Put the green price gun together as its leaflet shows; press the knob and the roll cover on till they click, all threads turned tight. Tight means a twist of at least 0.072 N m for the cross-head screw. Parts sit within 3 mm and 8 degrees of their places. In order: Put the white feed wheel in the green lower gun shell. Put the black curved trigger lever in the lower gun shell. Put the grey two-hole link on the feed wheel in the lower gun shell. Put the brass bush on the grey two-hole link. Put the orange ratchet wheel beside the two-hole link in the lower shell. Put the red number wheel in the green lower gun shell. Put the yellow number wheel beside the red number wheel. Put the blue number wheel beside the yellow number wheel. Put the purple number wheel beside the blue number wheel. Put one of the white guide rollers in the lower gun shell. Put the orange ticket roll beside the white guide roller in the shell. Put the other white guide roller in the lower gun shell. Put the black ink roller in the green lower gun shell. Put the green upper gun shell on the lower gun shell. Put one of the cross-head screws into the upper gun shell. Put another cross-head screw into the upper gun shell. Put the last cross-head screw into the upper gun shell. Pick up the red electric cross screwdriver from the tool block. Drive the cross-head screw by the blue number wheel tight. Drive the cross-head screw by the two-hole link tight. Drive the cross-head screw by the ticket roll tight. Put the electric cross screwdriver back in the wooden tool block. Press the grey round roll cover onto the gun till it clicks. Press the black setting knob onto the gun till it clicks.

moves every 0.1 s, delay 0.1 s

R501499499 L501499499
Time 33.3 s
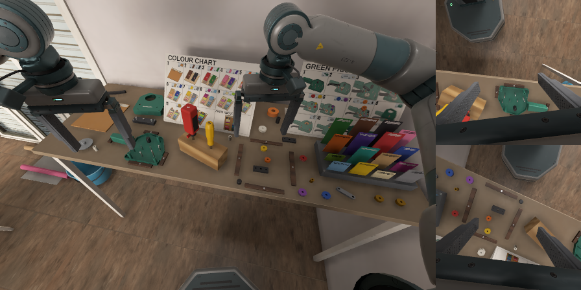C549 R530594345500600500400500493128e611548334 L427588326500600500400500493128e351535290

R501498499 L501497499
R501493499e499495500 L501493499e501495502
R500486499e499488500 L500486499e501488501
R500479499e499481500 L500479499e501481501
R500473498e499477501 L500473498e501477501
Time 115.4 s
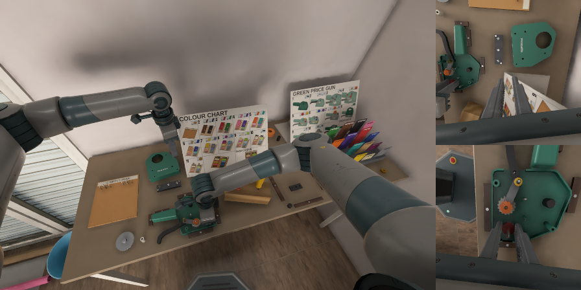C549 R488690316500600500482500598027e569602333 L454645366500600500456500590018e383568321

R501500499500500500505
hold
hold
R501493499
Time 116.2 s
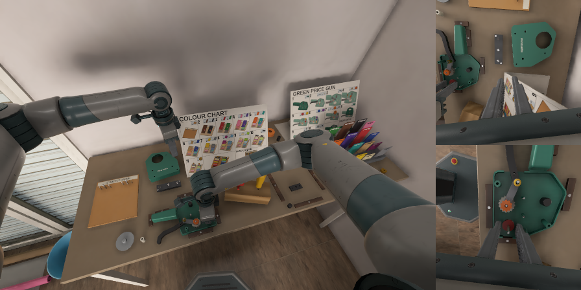C549 R489682315500600500482500598032e569598335 L454645366500600500456500590018e383568321

R518455498500486500500
R536456497500477499508
R555462497500470499500e549455508
R570470497500466499500
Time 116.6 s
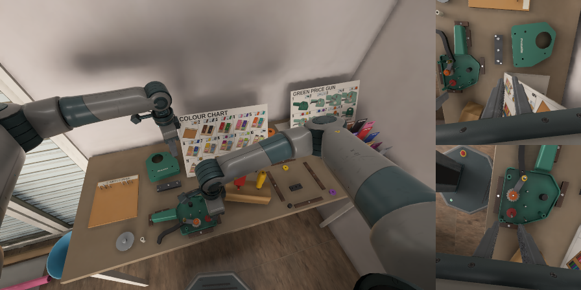C549 R498668315500600501460499592040e579586339 L454645366500600500456500590018e383568321

R578479498499464500500
R581485500499464500500
R582490503499463499500
R582493507499464499500e580462466
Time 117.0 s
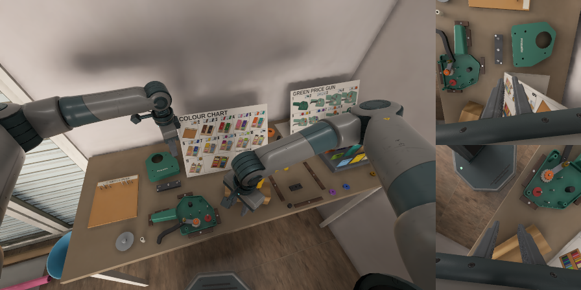C549 R525662316499600501426499567040e605573334 L454644366500600500456500590018e382568321

R581494513499464499500e575461460
R578496522499464499500e570463456
R573498532500463499500e558467457
R567501543500463499500e545471463
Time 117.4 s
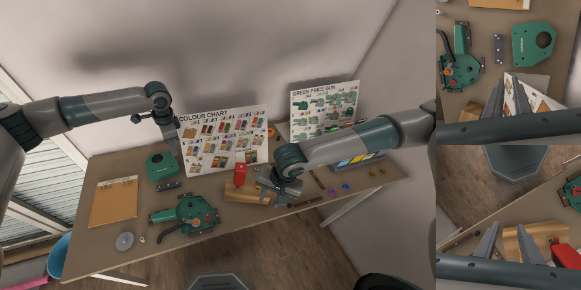C549 R551660323499600500405499530040e630561320 L454644366500600500456500590018e382568321

R560503553500464499500
R552505561500469499500
R544507567500480499500
R538510570
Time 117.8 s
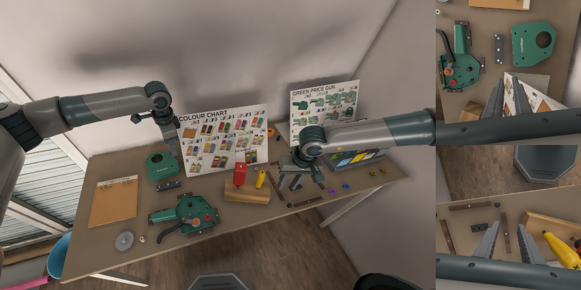C549 R570662343500600499400500494040e638554312 L454644367500600500456500590018e382568321

R533513572501496500500e487501514
R530519571
R525526568
R520534558
